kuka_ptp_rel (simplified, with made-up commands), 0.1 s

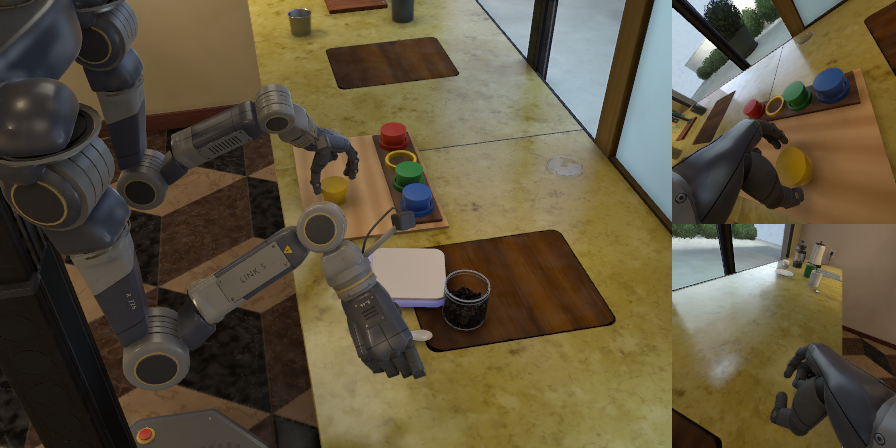R joints 16 15 -22 104 -31 -94 90, 501 -298 99, 41 5 -91, 9 -100 -1, 12, tips 17 28 106, 18 66 108, 6 43 75, -10 40 66, -21 39 59. L joints -11 5 2 109 -24 -85 35, 456 219 58, -1 2 -100, -86 -52 0, 68, tips 15 -5 124, 24 -88 125, 7 -88 125, -10 -40 66, -21 -39 59. Torso joints 703. Base. Camera 332 -929 887, 8 77 -63, 99 -14 -5

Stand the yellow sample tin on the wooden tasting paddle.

L: PTP_REL {A1 0.08, A2 -0.40, A3 0.08, A4 -0.19, A5 0.19, A6 0.81, A7 0.22}
